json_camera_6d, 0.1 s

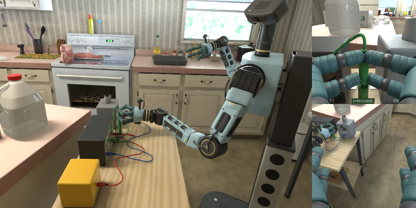R 239 -319 1352, -89 42 -17, -33 -34 88, 112, tips 19 -66 131, 19 66 131, -19 66 131, -19 -66 131. L -195 46 1033, -100 -8 -5, -2 -38 92, 0, tips 19 7 106, 19 -8 106, -19 -11 108, -19 11 108. Base. Camera 567, 4 -92 -39
{"right": {"position": [0.239, -0.319, 1.352], "rotation": [-0.315, -0.839, -0.443, -0.332, -0.340, 0.880], "gripper": 0.112, "thumb": [0.019, -0.066, 0.131], "index": [0.019, 0.066, 0.131], "middle": [-0.019, 0.066, 0.131], "ring": [-0.019, -0.066, 0.131]}, "left": {"position": [-0.195, 0.046, 1.033], "rotation": [0.092, -0.920, -0.380, -0.020, -0.383, 0.923], "gripper": 0.000, "thumb": [0.019, 0.007, 0.106], "index": [0.019, -0.008, 0.106], "middle": [-0.019, -0.011, 0.108], "ring": [-0.019, 0.011, 0.108]}, "base": [0.000, 0.000, 0.000]}

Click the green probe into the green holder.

{"right": {"position": [0.238, -0.319, 1.352], "rotation": [-0.316, -0.839, -0.444, -0.332, -0.340, 0.880], "gripper": 0.112, "thumb": [0.019, -0.066, 0.131], "index": [0.019, 0.066, 0.131], "middle": [-0.019, 0.066, 0.131], "ring": [-0.019, -0.066, 0.131]}, "left": {"position": [-0.196, 0.055, 1.038], "rotation": [0.091, -0.920, -0.380, -0.021, -0.383, 0.923], "gripper": 0.000, "thumb": [0.019, 0.001, 0.102], "index": [0.019, 0.002, 0.098], "middle": [-0.019, 0.002, 0.097], "ring": [-0.019, -0.002, 0.098]}, "base": [0.000, 0.000, 0.000]}
